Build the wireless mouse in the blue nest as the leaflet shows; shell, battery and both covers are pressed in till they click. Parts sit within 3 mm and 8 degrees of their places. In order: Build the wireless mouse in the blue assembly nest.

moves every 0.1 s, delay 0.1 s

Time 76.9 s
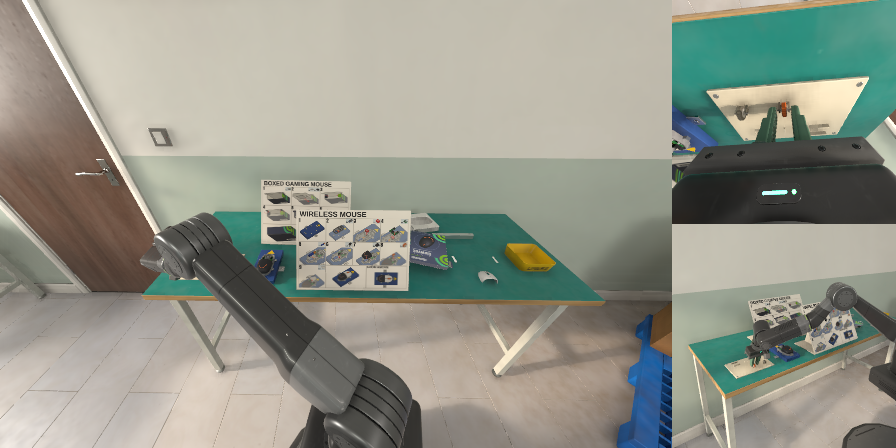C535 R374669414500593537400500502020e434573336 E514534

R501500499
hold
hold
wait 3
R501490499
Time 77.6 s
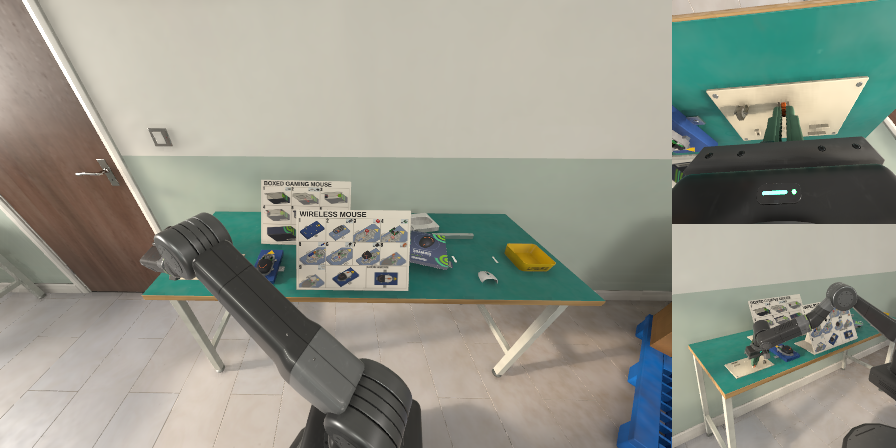C535 R374669414500593537400500501006e434573336 E514534

R502478500
R509465501
R518462504
R533473508
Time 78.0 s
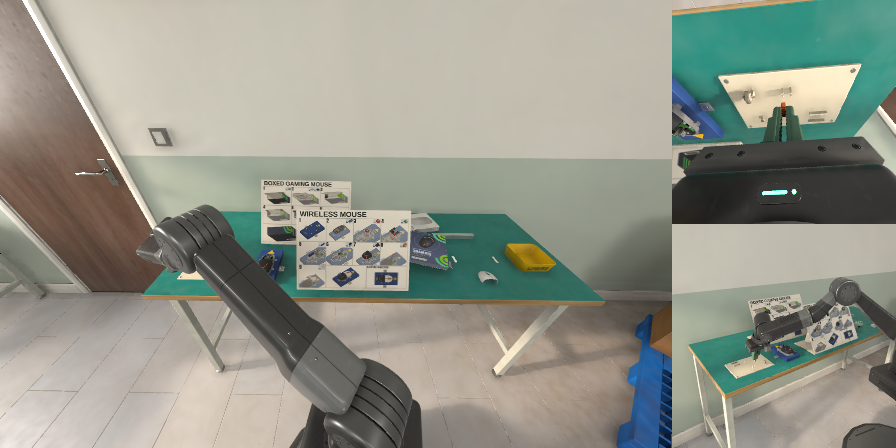C535 R376658414500593537400499501006e437567335 E514534

R545489512
R550497514
R550498513
R549499512
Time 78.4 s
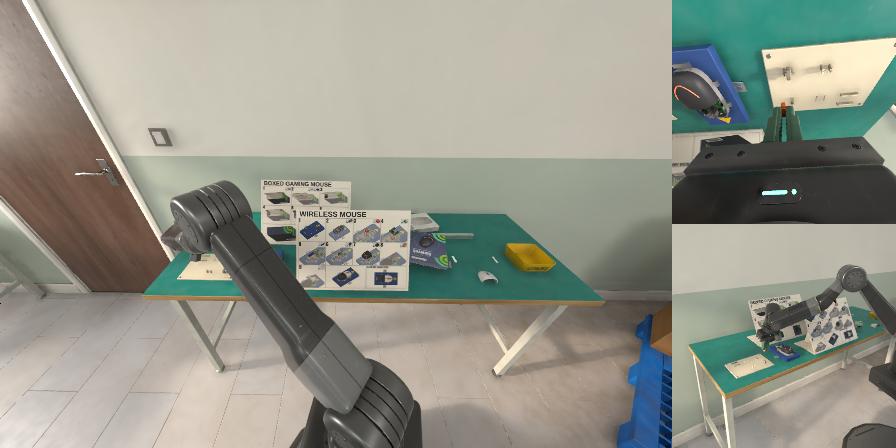C535 R396653419500593537400499501006e448556337 E514534

R550499513
R550499513
R549500512
R544507511
